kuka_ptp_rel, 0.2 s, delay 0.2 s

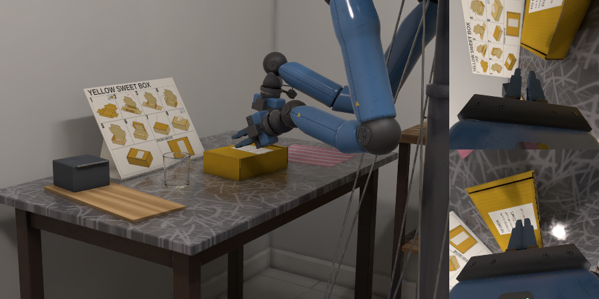R joints -27 19 97 0 -108 -63, 512 8 870, 12 7 -99, -99 -1 -12, 5. L joints -14 -29 126 -25 -37 117, 451 183 883, 89 4 -45, -45 -2 -89, 16. Torso joints 654. Base. Camera -893 1571 1271, 70 -69 -21, -70 -71 1

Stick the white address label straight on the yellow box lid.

R: PTP_REL {A1 2.95, A2 -4.89, A3 8.22, A4 0.84, A5 2.02, A6 0.06}
R: GRIP(32.0)
L: PTP_REL {A1 1.41, A2 -0.22, A3 0.62, A4 2.15, A5 0.09, A6 -2.38}
L: GRIP(27.8)
